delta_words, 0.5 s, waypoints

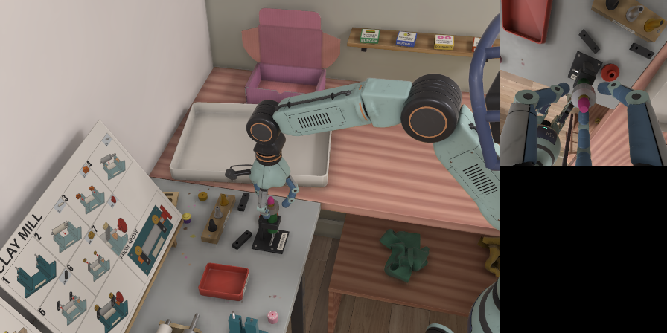R -19 1062 1066, 0 100 0, 38 0 92, 50, tips 0 -33 146, 29 16 147, -28 17 147. Base. Camera 1196, -4 66 75, 100 7 0

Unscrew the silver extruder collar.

R right 0 cw 64 close 9t500504500i495498500m504497500 B500500500
